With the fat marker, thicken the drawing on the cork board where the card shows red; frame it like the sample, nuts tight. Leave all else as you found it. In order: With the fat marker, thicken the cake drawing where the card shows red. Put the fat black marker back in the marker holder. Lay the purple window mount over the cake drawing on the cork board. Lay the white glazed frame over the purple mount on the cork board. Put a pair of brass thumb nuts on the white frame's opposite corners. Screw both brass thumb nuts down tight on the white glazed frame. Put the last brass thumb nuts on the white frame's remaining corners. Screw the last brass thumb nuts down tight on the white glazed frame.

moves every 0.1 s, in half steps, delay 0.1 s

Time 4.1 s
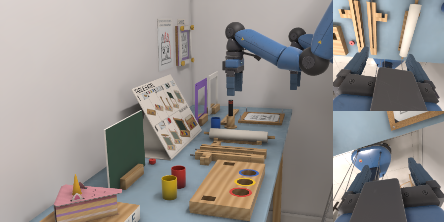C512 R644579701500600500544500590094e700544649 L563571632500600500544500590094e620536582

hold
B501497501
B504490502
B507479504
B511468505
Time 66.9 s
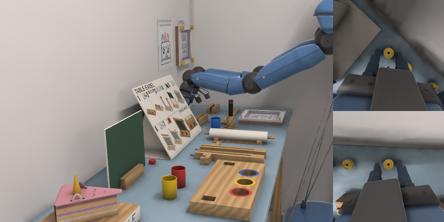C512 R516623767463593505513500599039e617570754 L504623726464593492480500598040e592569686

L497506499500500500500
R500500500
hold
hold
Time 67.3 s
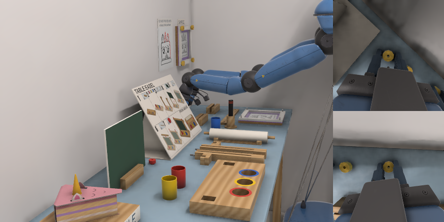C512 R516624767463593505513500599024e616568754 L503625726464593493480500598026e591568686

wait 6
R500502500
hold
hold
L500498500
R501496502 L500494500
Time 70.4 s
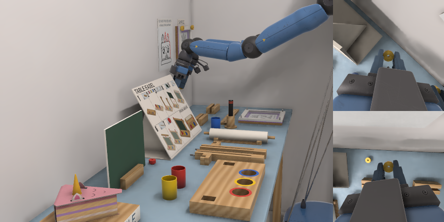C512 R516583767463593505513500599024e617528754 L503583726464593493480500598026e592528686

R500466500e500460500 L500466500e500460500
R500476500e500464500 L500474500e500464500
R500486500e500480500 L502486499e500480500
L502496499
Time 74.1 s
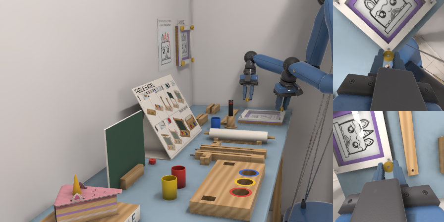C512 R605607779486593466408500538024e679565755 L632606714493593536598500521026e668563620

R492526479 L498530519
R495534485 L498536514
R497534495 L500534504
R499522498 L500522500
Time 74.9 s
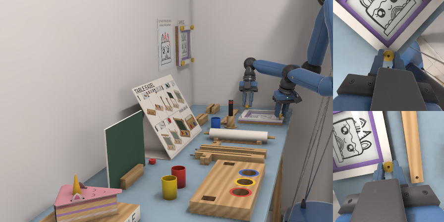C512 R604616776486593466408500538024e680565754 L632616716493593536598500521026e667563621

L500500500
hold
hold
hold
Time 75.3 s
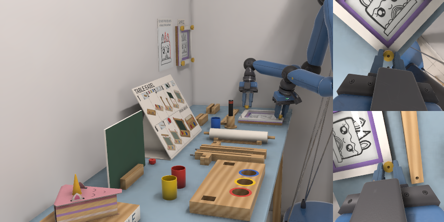C512 R604616776486593466408500538024e680565754 L632616716493593536598500521026e667563621

R500500500
R500504500 L500502500
R500508500 L500506500
R500506500500500500515 L500508500500500500514
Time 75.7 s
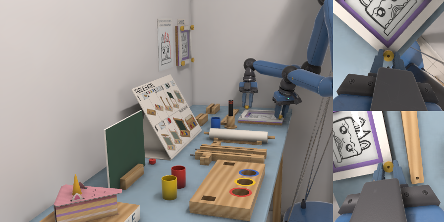C512 R604617776486593466408500538024e680565754 L632617716493593536598500521026e667563621

R500502500
hold
hold
hold
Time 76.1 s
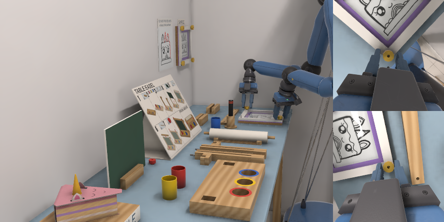C512 R604617776486593466408500538037e680565754 L632617716493593536598500521040e667563621

hold
R502500499506482504500 L500500500498480492500
R502502499520448510500 L500500500496442478500
R500504500531424514500 L499500498494418469500
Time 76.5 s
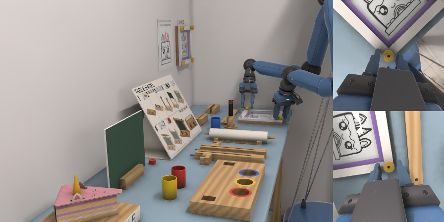C512 R604617776488595470402495521039e680565753 L632617716493594533591492541040e666564623

R500502500531418514500 L499500498496410469500
R500502500528418509500 L499500498494408469500
R500502500529416504500 L500500500492408470500
R499502503527416500461 L500502500492406475500
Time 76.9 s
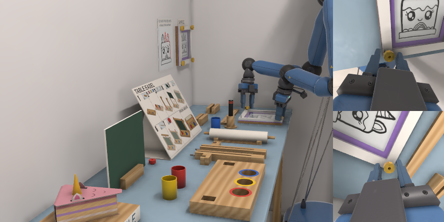C512 R604618776495599488411490456039e680565751 L632618716495597525540479589040e664565628

R501502502523416498500 L500502500493406477500
R500500500518434496500 L502500499494406478500
R500500500508470498500 L502500499492406479500
L501502497491406482500
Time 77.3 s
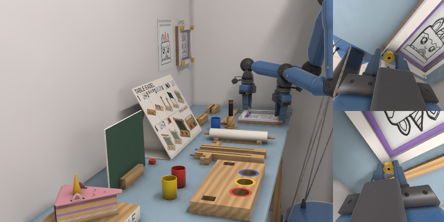C512 R604618776500600500439500421026e679565750 L632618716497599516468484593040e662566632

R500500500500498500500 L500500500490404485500
L502500499489404487500
R500500500500500500500 L502500499489404490500
L500500500489404492460
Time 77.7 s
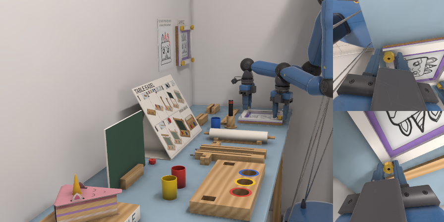C512 R604618776500600500440500420026e679565750 L632618716499600506412496547040e660566637

L501500502490404494500
L500500500492426497500
L500500500496464500500
hold
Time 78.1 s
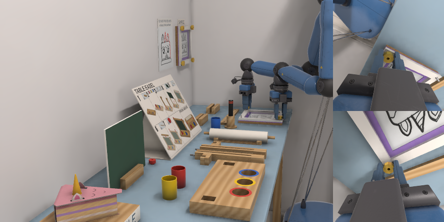C512 R604618776500600500440500420026e679565750 L632618716500600500400500498025e659567641

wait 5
L498500501
hold
hold
R500500500500550500500 L498502501500548500500
R500502500500598500500 L496504502500598500500
R500502500500612500500 L496504502500614500500
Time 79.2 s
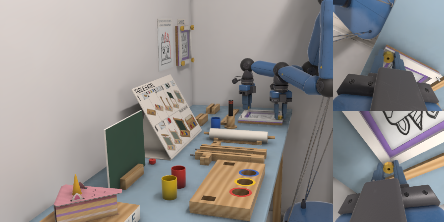C512 R604618776500600500421500439026e679565750 L632618716500600500403500523025e659567641

R500502500500614500500 L496504502500616500500
R500502500500616500500 L496504502500618500500
R500502500500616500500 L496504502500616500500
R500502500500616500500 L496504502500616500500
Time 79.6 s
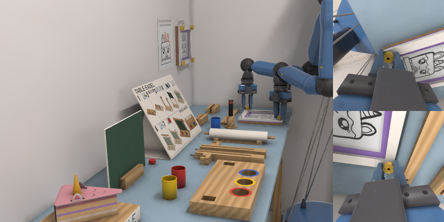C512 R604618776500600500401500511026e679565750 L632618716500600500446500584025e658567641

R500502500500616500500 L496504502500618500500
R500502500500616500500 L497504504500618500500
R500502500500616500500 L499504503500618500500
R500502500499616498500 L501502502500616500500
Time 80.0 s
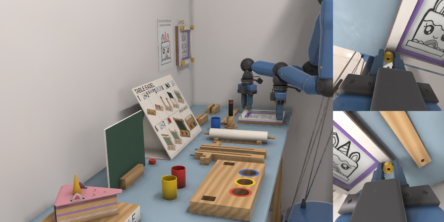C512 R604618776500600500445500584026e680565750 L631618717500600500531500595025e658567642

R500502500499616498500 L501502502500616500500
R500502500500616500500 L501502502500618500500
R500502500500614500500 L500502500500616500500
R500502500499616498500 L500502500500616500500
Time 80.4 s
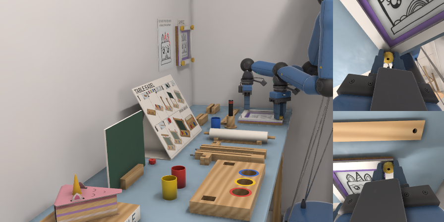C512 R604618776500600500541500591026e680565750 L632618717500600500597500526024e658567642

R500502500500616500500 L500502500500618500500
R500502500500616500500 L500502500500618500500
R500502500499616498500 L499502498500618500500
R500502500500616500500 L499502498500618500500
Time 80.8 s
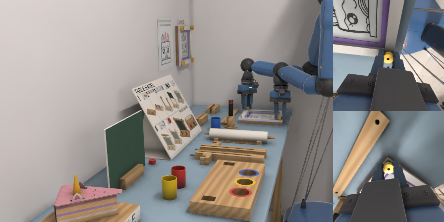C512 R604618776500600500593500537026e680565750 L632619717500600500587500451024e658567642

R500502500500616500500 L497502499500616500500
R500502500500616500500 L497502499500616500500
R500502500500614500500 L497502499500616500500
R500502500500614500500 L497502499500618500500
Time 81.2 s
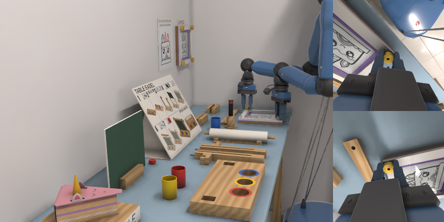C512 R604618776500600500581500442026e680565750 L633619716500600500507500400024e658567641

R500502500500616500500 L497502499500618500500
R500502500500616500500 L496502500500616500500
R500502500500608500512 L496502502500608500514
R500502500500566500500 L496502502500568500500
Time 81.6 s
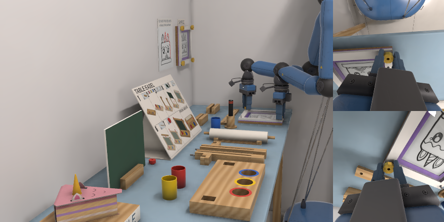C512 R604618776500600500507500400026e680565750 L632619716500600500427500431024e659567641

R500502500500524500500
L499502503500504500500
hold
hold
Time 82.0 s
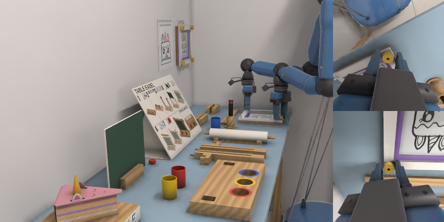C512 R604619776500600500487500401038e680565750 L632619716500600500415500447038e658567641

R500498500500490500500 L500500500500492500500
R500498500500450500500 L500500500500452500500
R500498500500408500500 L500500500500408500500
R500500500500390500500 L500500500500390500500
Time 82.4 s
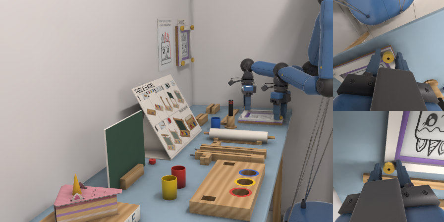C512 R604619776500600500514500401038e680565750 L632619716500600500431500427038e658567641

R500500500500386500500 L500498500500386500500
R500500500500384500500 L500498500500384500500
R500498500500384500500 L500500500500384500500
R500500500500386500500 L500500500500384500500
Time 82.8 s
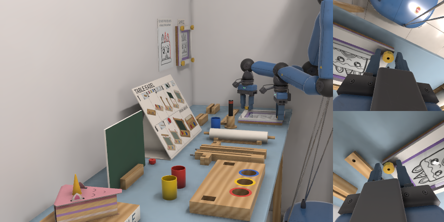C512 R604619776500600500579500438038e680565750 L632619716500600500501500400038e658567641

R500500500500386500500 L500500500500386500500
R500500500499386498500 L500500500500386500500
R500498500499384498500 L500500500500384500500
R500498500500384500500 L500500500500386500500
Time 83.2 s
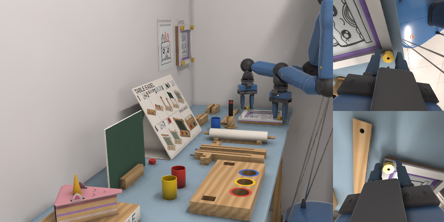C512 R604619776500600500598500521038e679565750 L632619716500600500578500437038e658567641

R500500500498386501500 L500498500500386500500
R500500500500386500500 L500498500500384500500
R500498500500386500500 L500500500500386500500
R500500500500384500500 L500500500500386500500
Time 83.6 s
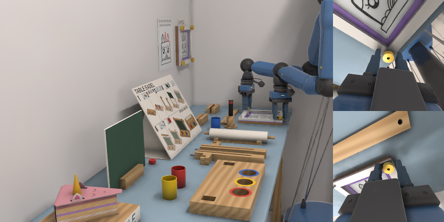C512 R604619776500600500546500589038e679565750 L632619716500600500598500520038e658567641

R500500500500384500500 L500500500500384500500
R500500500500386500500 L500500500500384500500
R500498500500386500500 L500500500500386500500
R500498500500386500500 L500498500500386500500
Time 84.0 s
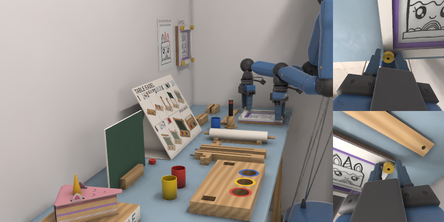C512 R604619776500600500461500592038e679565750 L632619716500600500546500589038e658567641

R500500500500384500500 L500498500500386500500
R500500500500384500500 L500500500500386500500
R500500500500386500500 L500500500500386500500
R500498500500386500500 L500500500500384500500
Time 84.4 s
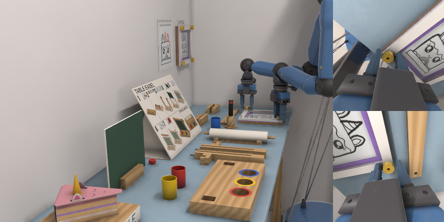C512 R604619776500600500404500528038e679565750 L632619716500600500462500592038e658567641

R502498499500386500500 L500498500500384500500
R500500500498386501500 L500498500500386500500
R500500500498392501462 L501500502500394500462
R500500500500430500500 L501500502500430500500
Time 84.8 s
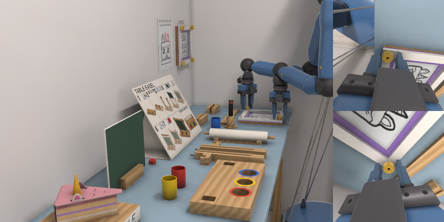C512 R604619776500600500424500436038e679565750 L632619716500600500402500519038e658567642

R500500500500472500500 L500500500500472500500
hold
hold
L500500500501500502500
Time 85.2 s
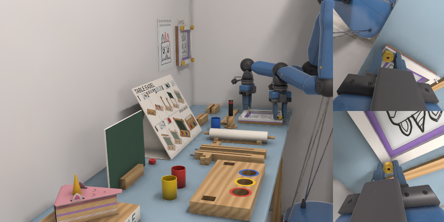C512 R604619776500600500440500420024e679565750 L632619717501600500400501497026e658567642

hold
hold
hold
R500498500500548500500 L502500499500548500500
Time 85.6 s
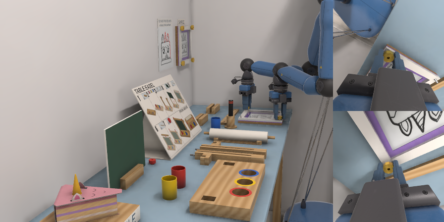C512 R604619776500600500440500420024e679565750 L632619717500600500400500497025e658567641

R500498500500598500500 L502500499500598500500
R500498500502614499500 L502500499500614500500
R500498500502616499500 L502500499500616500500
R502498499500616500500 L502500499500616500500
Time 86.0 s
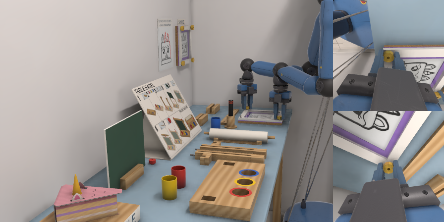C512 R604619776500600500402500478024e680565750 L632619716500600500421500562025e658567641

R502500499500614500500 L501500497500616500500
R500500500501616497500 L501500497500616500500
R500498500499616498500 L501500497500614500500
R500498500500616500500 L499500498500616500500
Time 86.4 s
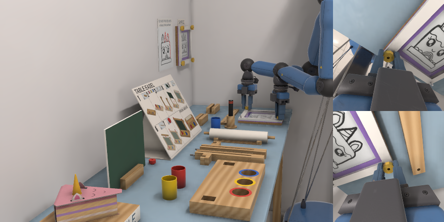C512 R604619776500600500428500570024e680565750 L632619716500600500509500600025e659567641

R500498500500616500500 L499500498500616500500
R500498500500616500500 L499500498500616500500
R500498500500616500500 L499500498500616500500
R500498500500616500500 L499500498500614500500
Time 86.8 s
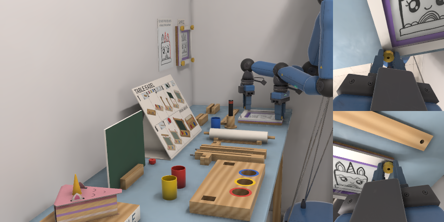C512 R604619776500600500509500600024e680565750 L632619716500600500583500556025e659567641

R500498500500616500500 L499500498500616500500
R500498500500614500500 L500500500500616500500
R500498500500614500500 L500500500500616500500
R500498500500616500500 L500500500500616500500
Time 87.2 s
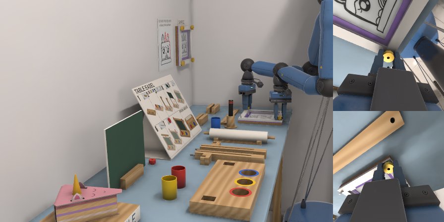C512 R604619776500600500582500557024e680565750 L632619716500600500596500471025e659567641

R500498500500616500500 L500500500500616500500
R500498500500616500500 L500500500500616500500
R500498500500616500500 L500500500500614500500
R500498500500616500500 L500500500500616500500
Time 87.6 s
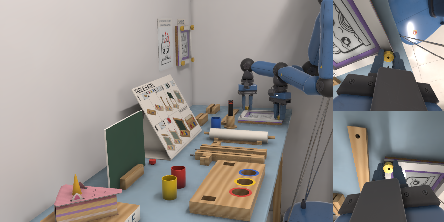C512 R604619776500600500596500471024e680565750 L631619716500600500538500408025e659567641

R500498500500616500500 L501500502500616500500
R500498500500616500500 L501500502500616500500
R500498500500616500500 L501500502500616500500
R500498500500616500500 L503500501500616500500
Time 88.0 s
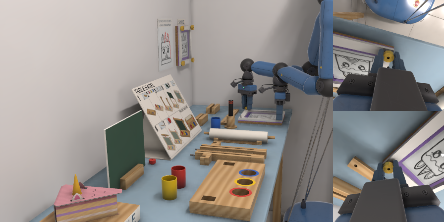C512 R604619776500600500548500412024e680565750 L631619716500600500462500408025e658567641

R500498500500608500514 L503500501500608500512
R500498500500566500500 L502500499500566500500
R500498500500522500500 L500500500500522500500
hold
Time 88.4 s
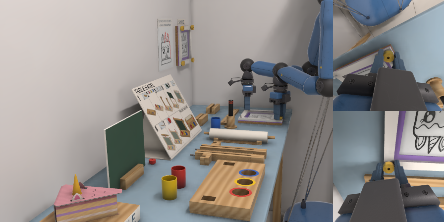C512 R604619776500600500487500401038e679565750 L632619717500600500415500448026e658567641

hold
hold
R502500499500492500500 L500498500500492500500
R502500499500450500500 L500498500500450500500
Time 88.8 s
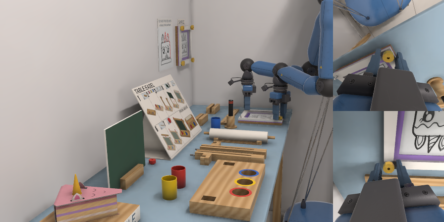C512 R604619776500600500488500401038e679565750 L632619716500600500415500447037e658567641

R500500500500408500500 L502500499500408500500
R500500500500390500500 L502500499500390500500
R500500500500386500500 L500498500500386500500
R500500500500384500500 L500498500500384500500
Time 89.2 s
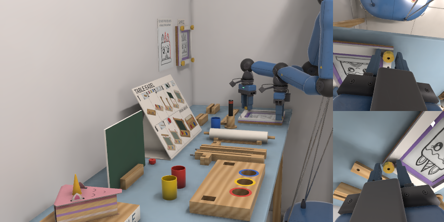C512 R604619776500600500563500422038e680565750 L632619716500600500479500402037e658567641

R500500500500384500500 L500500500500384500500
R500500500500384500500 L500500500500384500500
R500498500500386500500 L500500500500386500500
R502498499499386498500 L500500500500386500500
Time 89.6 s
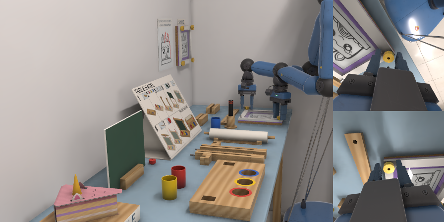C512 R604619776500600500600500499038e680565750 L632619716500600500562500422037e658567641

R502500499499386498500 L500500500500386500500
R500500500500384500500 L500498500500384500500
R500500500498384501500 L500498500500384500500
R500500500500386500500 L500500500500386500500
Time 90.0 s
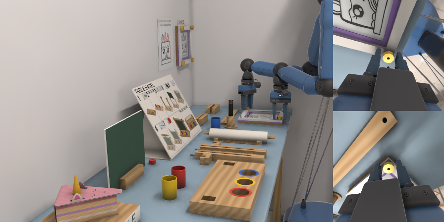C512 R604619776500600500564500577038e680565750 L632619716500600500600500498037e658567641

R500498500500386500500 L502500499499386498500
R500498500500386500500 L502500499500386500500
R500500500500386500500 L499500498500384500500
R500500500500384500500 L499500498500384500500
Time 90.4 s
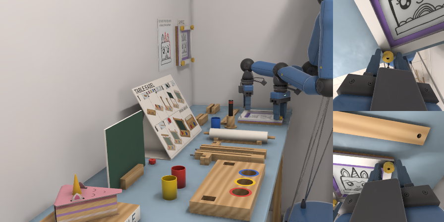C512 R604619776500600500482500598038e680565750 L632619716500600500565500576037e658567641

R500500500500384500500 L500498500500386500500
R500500500500386500500 L500498500500386500500
R500500500500386500500 L500500500500386500500
R500498500500386500500 L502500499500386500500
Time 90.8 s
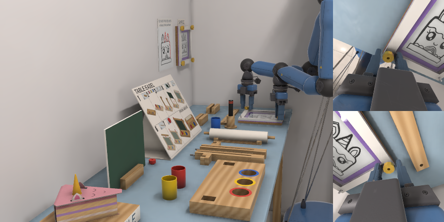C512 R604619776500600500412500548038e680565750 L632619716500600500483500598037e658567642

R500498500500386500500 L502500499500384500500
R500500500500384500500 L500500500500384500500
R500500500500384500500 L500500500501386502500
R500498500498386501500 L500498500501386502500
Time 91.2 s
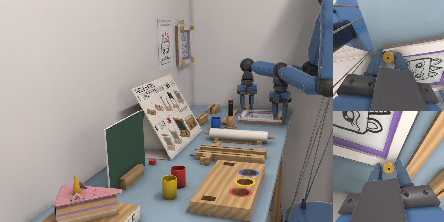C512 R604619776500600500407500463038e679565750 L632619716500600500413500549037e658567641

R500498500498394501462 L500498500500394500463
R500500500500430500500 L500500500500430500500
R500500500500472500500 L500500500500472500500
R500500500500492500500 L500500500500492500500
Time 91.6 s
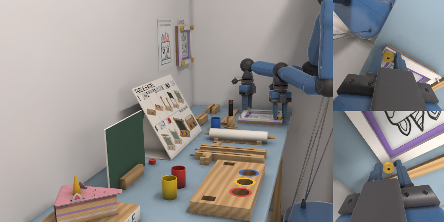C512 R604619776500600500439500421028e679565750 L632619716500600500400500498026e658567641

hold
hold
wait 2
R500500500500550500500 L500500500500550500500
R500500500500600500500 L500500500500600500500
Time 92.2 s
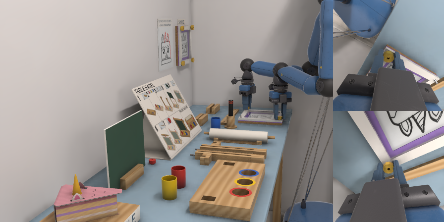C512 R604619776500600500436500423025e679565750 L632619716500600500400500502026e658567641

R500500500500614500500 L500500500500614500500
R500500500502614499500 L500500500500614500500
R500500500502616499500 L500500500500616500500
R500500500500616500500 L500500500500616500500
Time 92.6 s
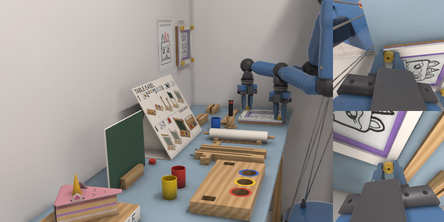C512 R604619776500600500400500499025e680565750 L632619716500600500437500577026e658567641

R500500500500616500500 L500500500500616500500
R500500500500616500500 L500500500500616500500
R500500500500616500500 L500500500500616500500
R500500500500616500500 L500500500500616500500
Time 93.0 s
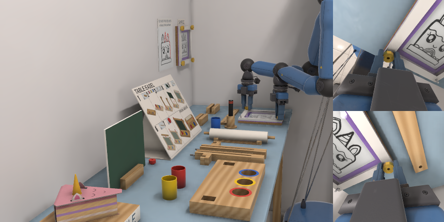C512 R604619776500600500428500570025e680565750 L632619716500600500509500600026e659567641

R500500500500616500500 L500500500500616500500
R500500500500614500500 L500500500500614500500
R500500500500614500500 L500500500500614500500
R500500500500616500500 L500500500500616500500
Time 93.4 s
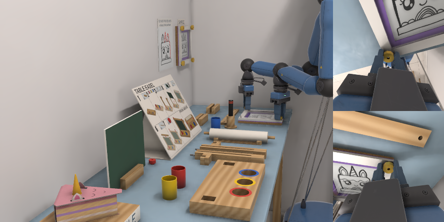C512 R604619776500600500520500598025e680565750 L632619716500600500589500546026e659567641

R500500500500616500500 L500500500500616500500
R500500500500616500500 L500500500500616500500
R500500500500616500500 L500500500500616500500
R500500500500616500500 L500500500500616500500
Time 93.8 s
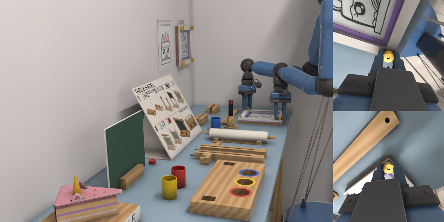C512 R604619776500600500588500547025e680565750 L632619716500600500592500461026e659567641

R500500500500616500500 L500500500500616500500
R500500500500616500500 L500500500500616500500
R500500500500616500500 L500500500500616500500
R500500500500616500500 L500500500500616500500
